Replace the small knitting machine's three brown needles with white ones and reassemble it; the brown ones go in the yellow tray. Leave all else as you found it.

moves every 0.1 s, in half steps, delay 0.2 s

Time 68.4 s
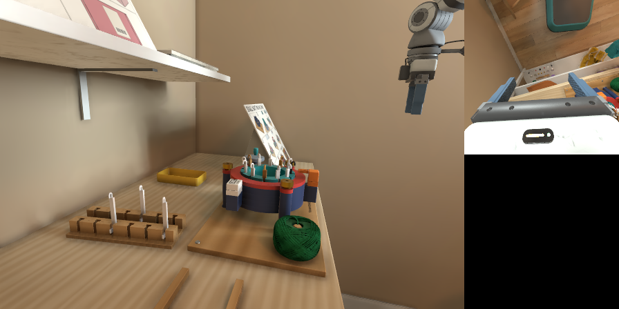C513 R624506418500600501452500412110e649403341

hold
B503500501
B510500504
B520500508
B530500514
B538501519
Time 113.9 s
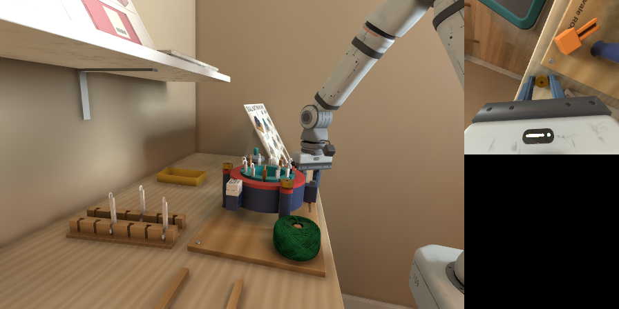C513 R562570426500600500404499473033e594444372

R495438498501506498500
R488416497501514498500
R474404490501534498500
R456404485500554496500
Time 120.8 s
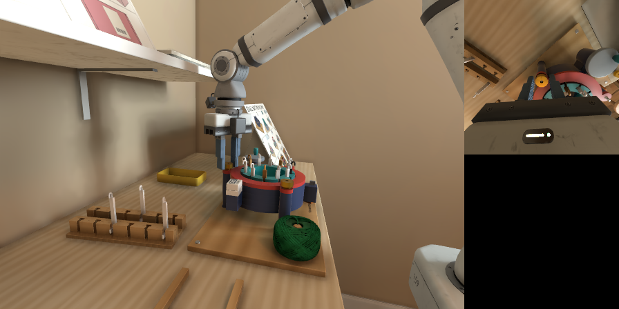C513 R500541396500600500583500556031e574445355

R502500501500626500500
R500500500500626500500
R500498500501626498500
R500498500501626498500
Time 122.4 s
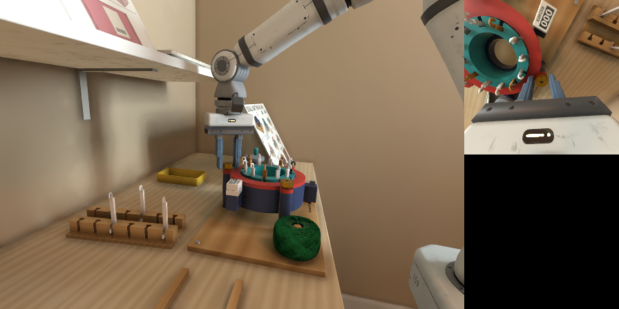C513 R500542396500600500401500483031e574445355

R500500500500626500500
R500498500500626500500
R500500500500626500500
R500500500500618500500
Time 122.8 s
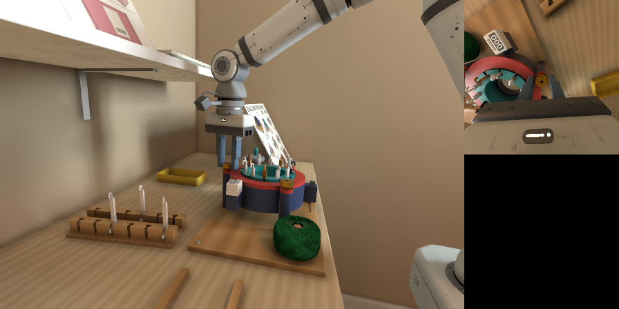C513 R500542396500600500425500566031e574445355

R500500500500576500500
R500500500500530500500
hold
hold
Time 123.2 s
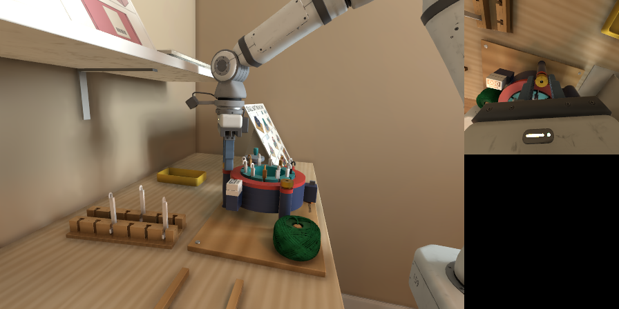C513 R500542396500600500492500600031e574445355

R500498500500496500469
R500498500500486500500
R500500500500450500500
R500500500500410500500
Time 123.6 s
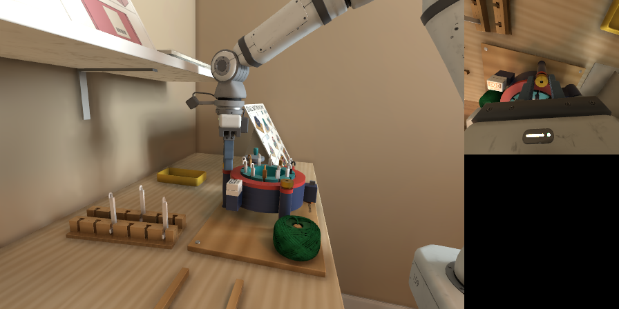C513 R500541396500600500492500600029e574445355

R500500500500388500500
R500500500500384500500
R500500500500384500500
R500500500500384500500
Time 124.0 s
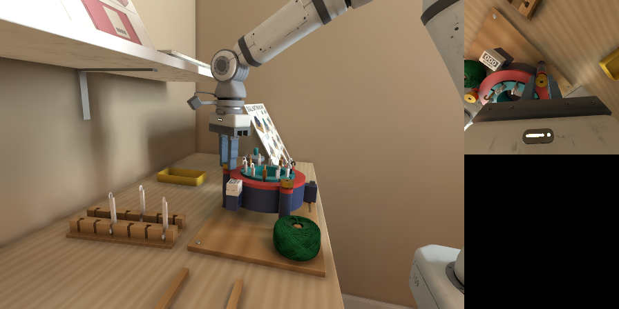C513 R500541396500600500435500576024e574445355

R500500500500384500500
R500500500500384500500
R500500500500384500500
R500500500498384499500
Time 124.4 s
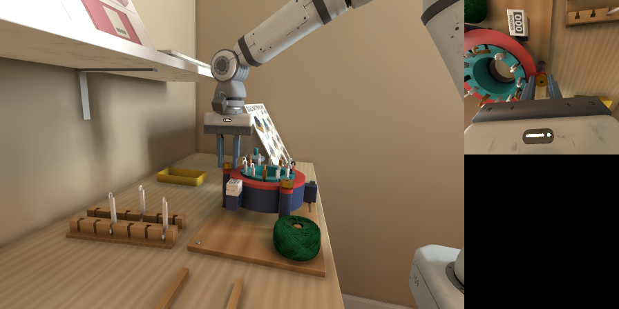C513 R500541396500600500400500503024e574445355

R500500500498384499500
R500500500500384500500
R500500500499384502500
R500500500499384502500
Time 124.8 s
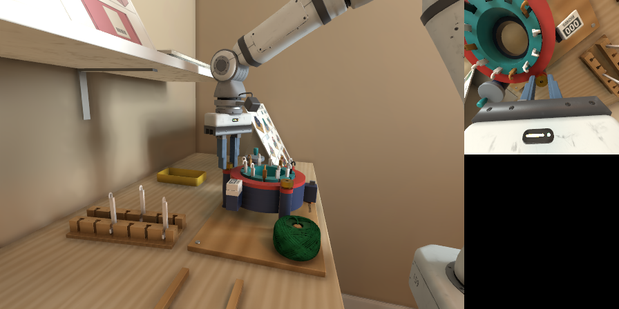C513 R500541396500600500430500429024e574445355

R500500500500384500500
R500500500500384500500
R500500500500384500500
R500500500500384500500
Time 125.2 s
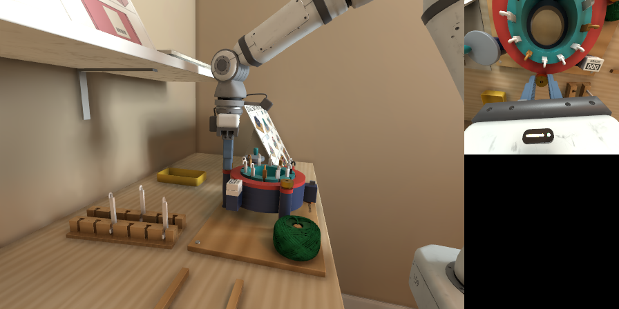C513 R500541396500600500505500400024e574445355

R500500500500384500500
R500500500498384499500
R500500500498384499500
R500500500500384500500
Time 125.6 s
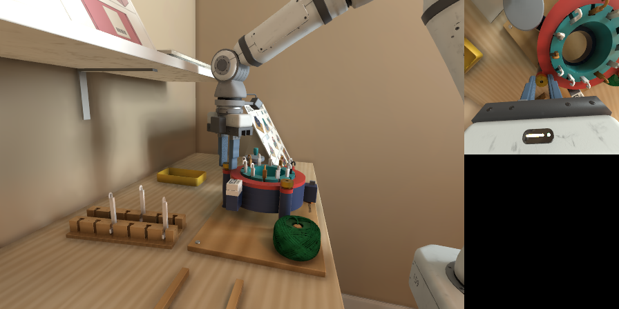C513 R500541396500600500577501436024e575445355

R500500500500384500500
R500500500500384500500
R500500500500384500500
R500500500500392500510
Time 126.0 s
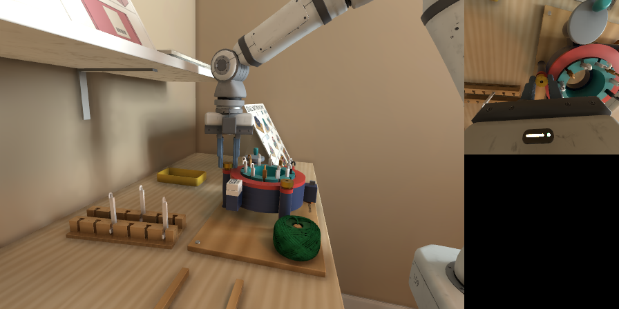C513 R500541396500600500599500513024e574445355

R500500500500432500507
R500500500500484500500
R500500500500548500500
R501498498500598500500
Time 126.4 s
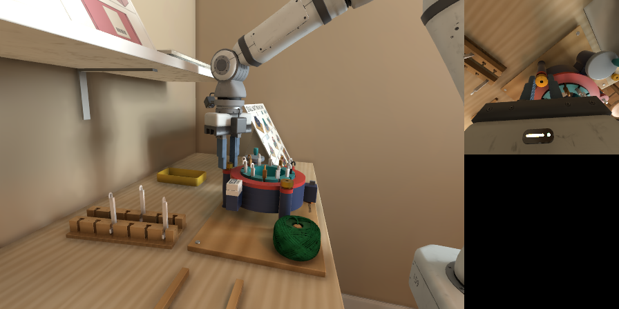C513 R500541396500600500574500567030e574445355

R500498500500622500500
R500500500500624500500
R500500500500624500500
R502500501500626500500
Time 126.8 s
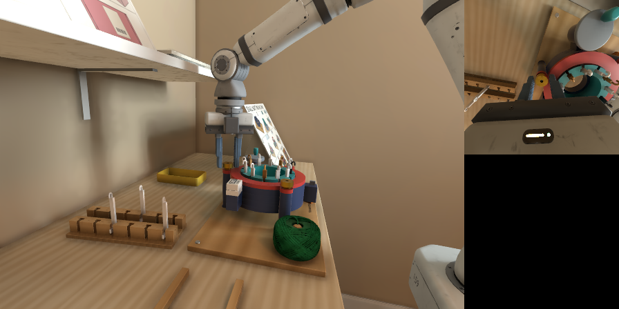C513 R500541396500600500600500506031e574445355

R502498501500626500500
R500500500500626500500
R500500500501626498500
R500500500501626498500
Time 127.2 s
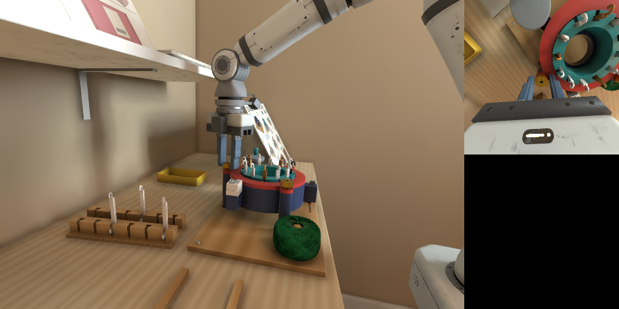C513 R500541396499600500568500426031e575445355

R500500500500626500500
R501500498500626500500
R501498498500626500500
R500500500500624500500
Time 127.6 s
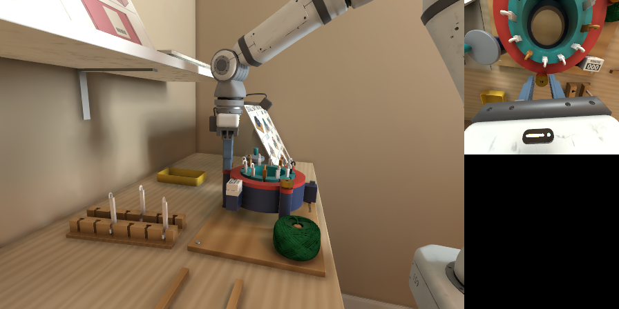C513 R500541396500600500484500401031e574445355

R500500500500624500500
R500500500500626500500
R500498500500626500500
R500498500500626500500
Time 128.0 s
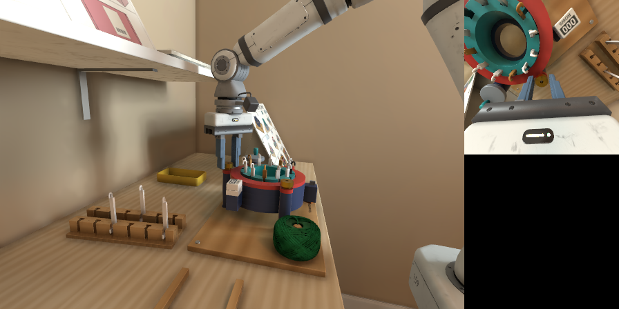C513 R500541396500600500413500450031e574445355

R500500500500626500500
R500500500500626500500
R500500500500626500500
R500500500500626500500
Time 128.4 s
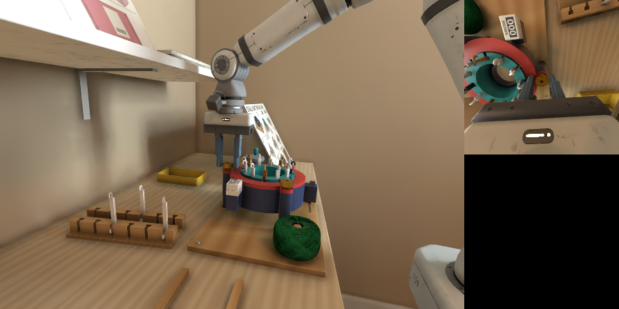C513 R500541396500600500407500537031e574445355

R500500500501624498500
R500500500501616498500
R500500500500576500500
hold
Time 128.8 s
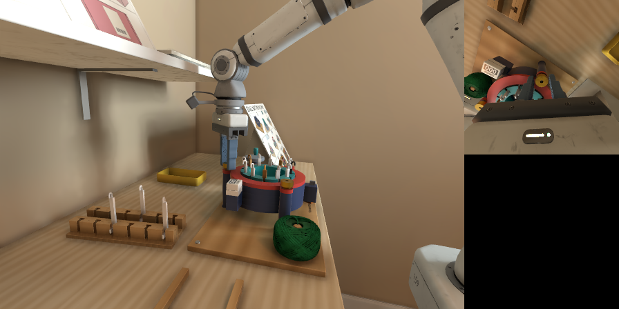C513 R500541396500600500470500595031e574445355

R502498501500506500500
hold
hold
R500500500500496500469
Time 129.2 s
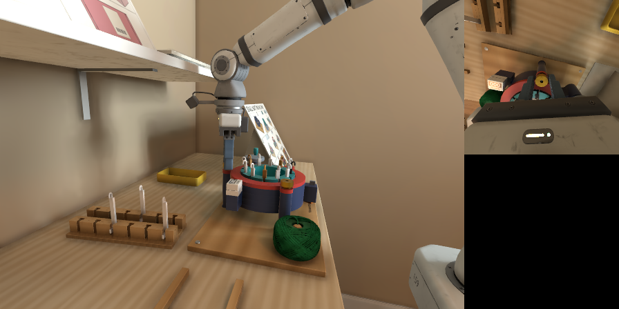C513 R500541396500600500493500600031e574445356

R500500500500486500500
R500500500500446500500
R500500500500402500500
R500500500499380502500
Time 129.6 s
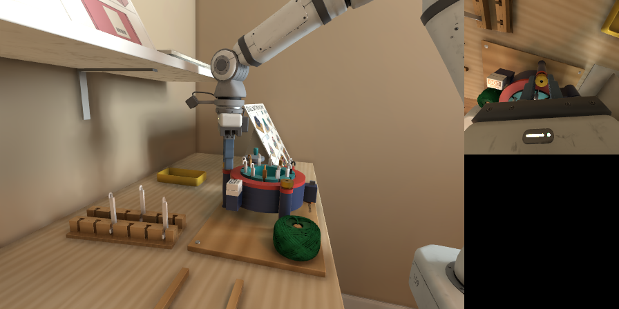C513 R500541396500600500486500599025e574445356

R500500500499374502500
R500500500500374500500
R500500500500374500500
R500500500500374500500
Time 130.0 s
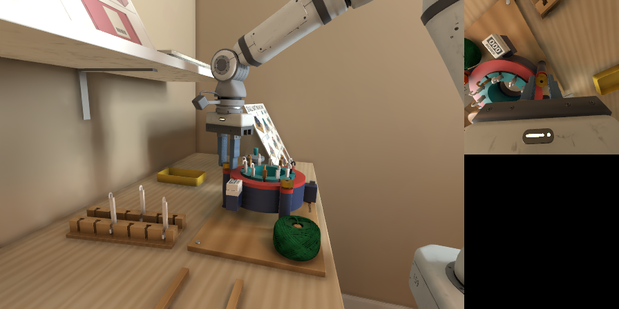C513 R500541396500600500416500555025e574445355

R500500500500374500500
R501500498499374502500
R501500498499374502500
R501500498500374500500
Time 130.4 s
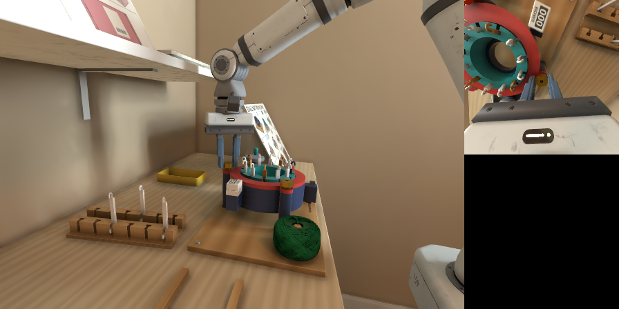C513 R500541396500600500405500469025e574445355

R501500498498376499500
R501500498498376499500
R500500500498374499500
R500500500500374500500
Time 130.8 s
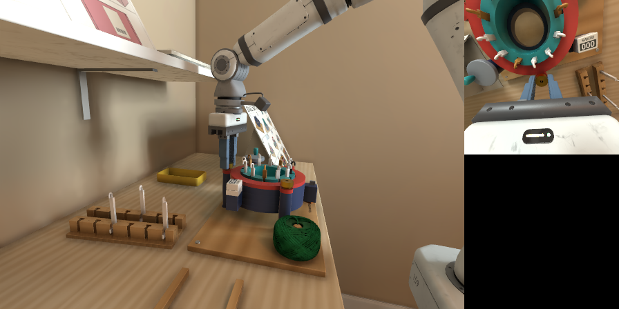C513 R500541396500600500465500406025e574445355

R500500500498374499500
R500500500498374499500
R500500500497374501500
R500500500497374501500
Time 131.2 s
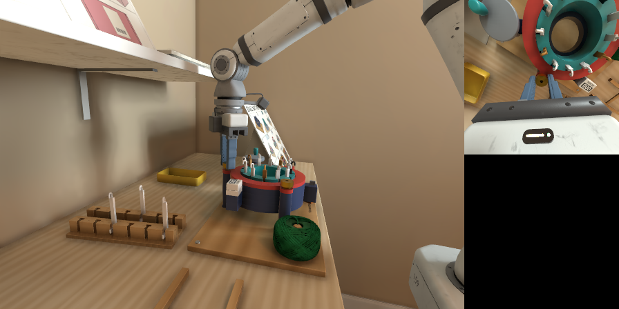C513 R500541396500600500551500414025e574445355

R500500500500374500500
R500500500500374500500
R500500500500374500500
R500500500500374500500
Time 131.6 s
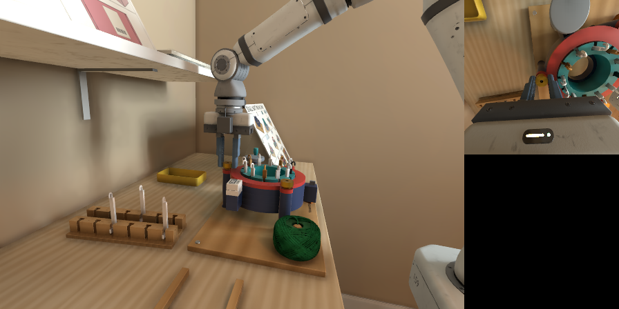C513 R500541396500600500599500486025e574445355

R500502500500384500510
R500502500500428500506
R500502500500482500500
R500500500500548500500
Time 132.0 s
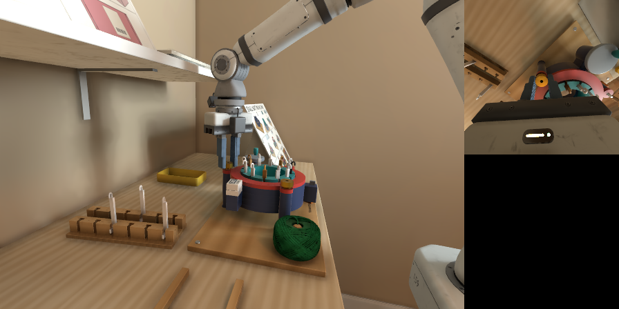C513 R500541396500600500576500564025e574445355

R500498500500598500500
R500498500500622500500
R500500500500624500500
R502500501500626500500
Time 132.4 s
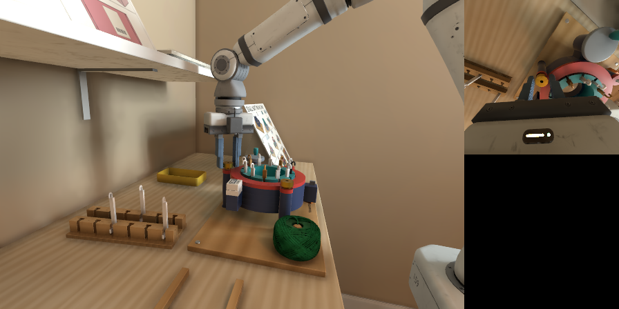C513 R500541396500600500596500528031e574445355

R502500501500626500500
R500500500500626500500
R500500500501626498500
R500500500501626498500
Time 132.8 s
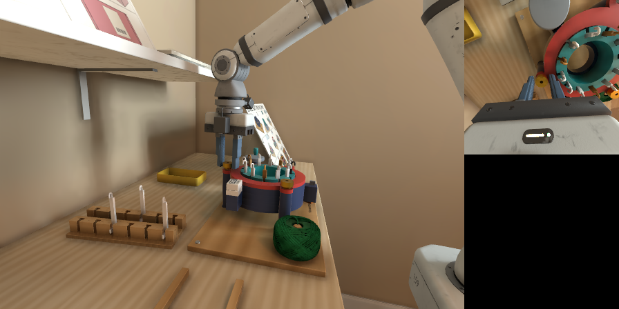C513 R500541396500600500582500443031e575445355

R500500500500624500500
R501498498500624500500
R500498500500626500500
R500500500500626500500
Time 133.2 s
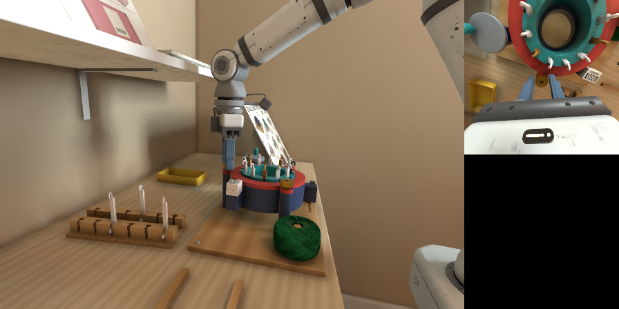C513 R500541396500600500507500400031e574445355

R500500500500626500500
R500500500500626500500
R500500500501626498500
R500500500501626498500
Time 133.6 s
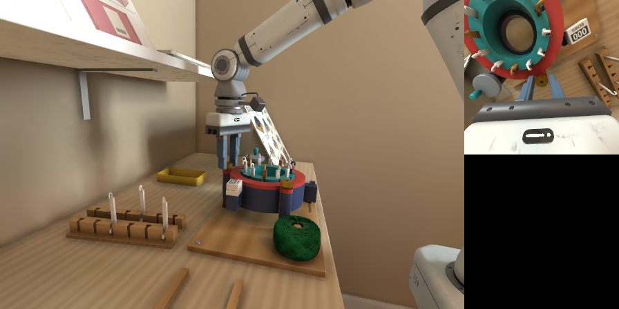C513 R500541396500600500426500432031e575445355

R500500500500624500500
R500498500500624500500
R500498500500626500500
R500500500500626500500
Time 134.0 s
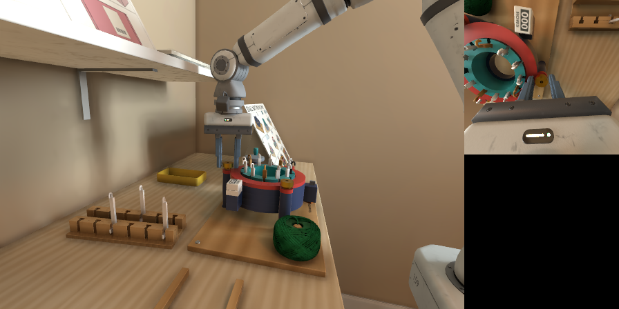C513 R500541396500600500401500515031e574445355

R501500498502626501500
R500500500502626501500
R500500500500618500500
R502500501500576500500
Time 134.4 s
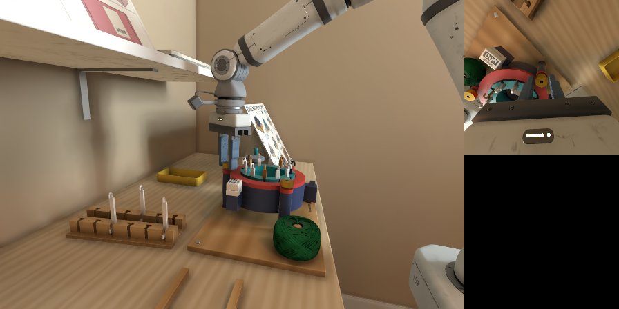C513 R500541396500600500450500587031e574445355

R500500500500530500500
hold
R500500500
R502500501500498500469
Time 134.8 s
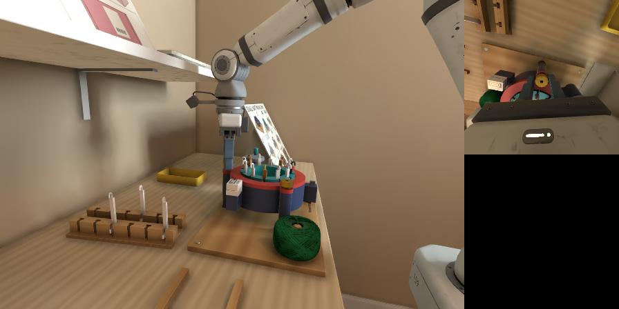C513 R500541396500600500493500600031e575445355

R500498500500496500500
R500498500500486500500
R500500500500446500500
R500500500500404500500
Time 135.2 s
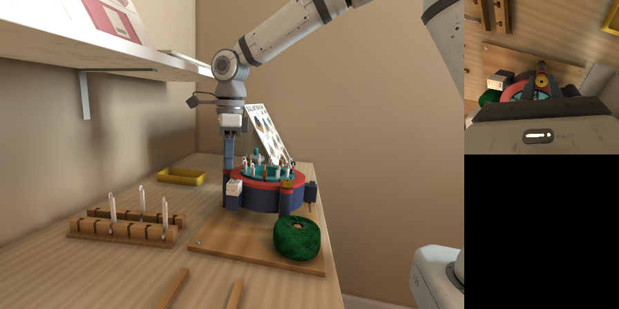C513 R500541396500600500491500600025e575445355

R500500500500380500500
R500500500500374500500
R500498500500374500500
R500498500500374500500
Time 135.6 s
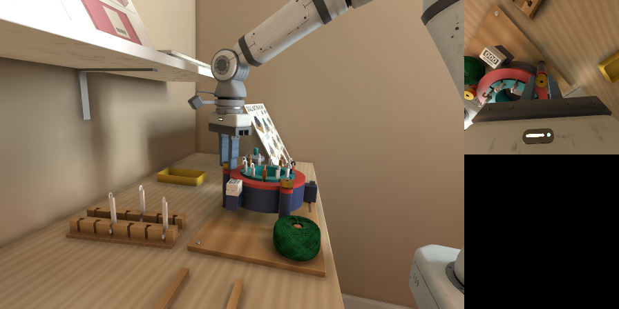C513 R500541396500600500431500572025e574445355

R501498498500374500500
R501498498500374500500
R501498498498376499500
R501498498498376499500
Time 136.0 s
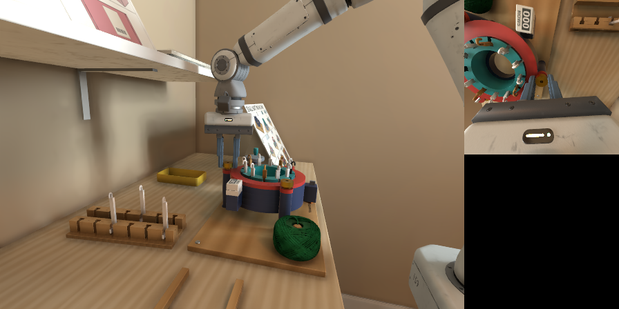C513 R500541396500600500400500491025e575445355

R501498498500374500500
R501498498500374500500
R501498498498374499500
R501498498498374499500
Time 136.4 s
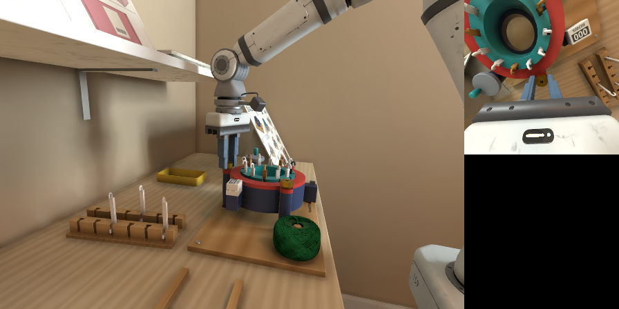C513 R500541396500600501445500417025e575445355

R501498498498374499500
R502498501500374500500
R502498501498374499500
R502498501498374499500
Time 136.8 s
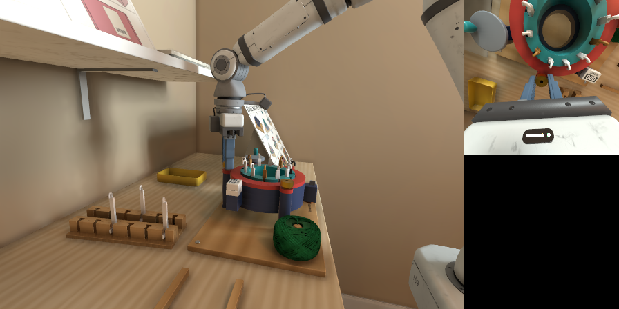C513 R500541396500600501531500405025e574445355

R502498501500374500500
R500498500500374500500
R500498500498374499500
R500498500498374499500
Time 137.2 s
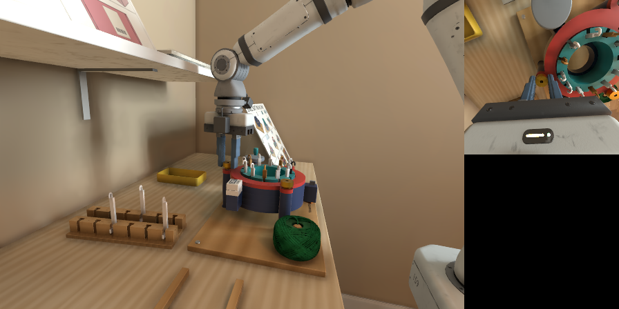C513 R500541396500600501594500465025e575445355

R500498500498376499500
R500498500500384500510
R500498500500426500506
R500500500500482500500
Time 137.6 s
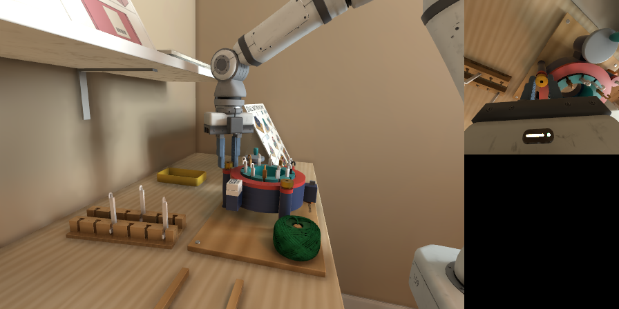C513 R500541396500600500586500550025e574445355

R500500500500546500500
R500500500500592500500
R502500501500614500500
R502500501500620500500
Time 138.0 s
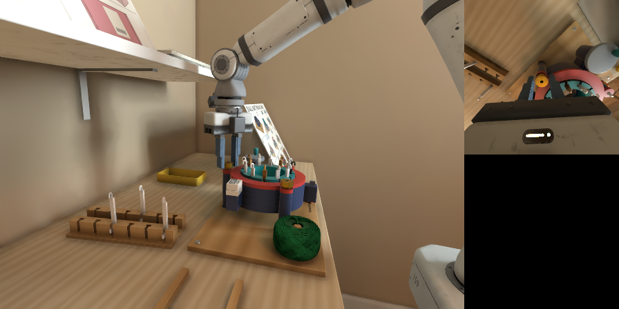C513 R500541396500600500587500550031e575445355

R500500500500620500500
R501500498500618500500
R500500500500618500500
R500498500500620500500
